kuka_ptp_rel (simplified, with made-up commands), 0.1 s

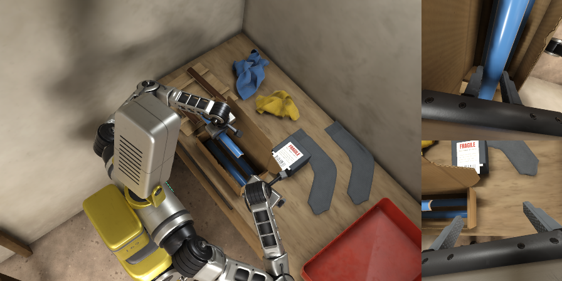R joints 45 44 -41 135 -131 104 52, 413 -167 200, 49 9 -87, 18 -98 0, 110. L joints 62 34 -67 105 -119 103 -26, 446 145 118, 12 8 -99, -99 -2 -12, 31. Torso joints 432. Base. Camera -59 -423 1493, 29 36 -88, 80 -60 1

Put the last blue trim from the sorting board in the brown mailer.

R: PTP_REL {A1 0.11, A2 -0.05, A3 0.04, A4 -0.03, A5 0.10, A6 0.10, A7 0.00}
L: PTP_REL {A1 1.26, A2 -3.69, A3 -1.19, A4 -2.70, A5 0.96, A6 -0.03, A7 1.17}
L: GRIP(0.4)
